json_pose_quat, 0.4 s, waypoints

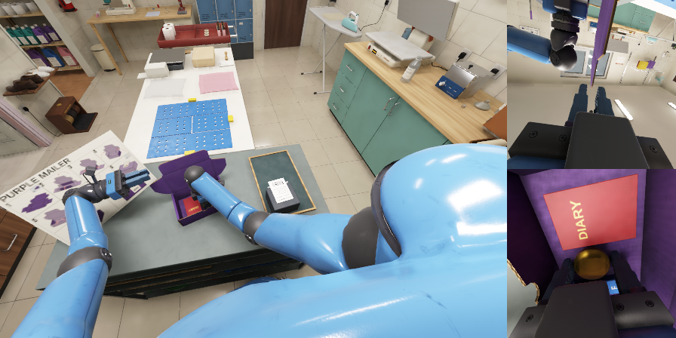R 552 -11 16, 1 0 -100, 100 2 1, 62. L 629 157 244, 3 -100 0, 100 3 0, 16. Base. Camera 87 -49 819, 55 -24 -80, -42 -91 -1
{"right": {"position": [0.552, -0.011, 0.016], "rotation": [0.002, 0.701, 0.713, 0.003], "gripper": 0.062}, "left": {"position": [0.629, 0.157, 0.244], "rotation": [0.506, 0.493, 0.508, -0.493], "gripper": 0.016}, "base": [0.000, 0.000, 0.000]}

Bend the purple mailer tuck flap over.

{"right": {"position": [0.552, -0.011, 0.076], "rotation": [0.001, 0.698, 0.716, -0.003]}, "left": {"position": [0.630, 0.157, 0.245]}, "base": [0.000, 0.001, 0.000]}
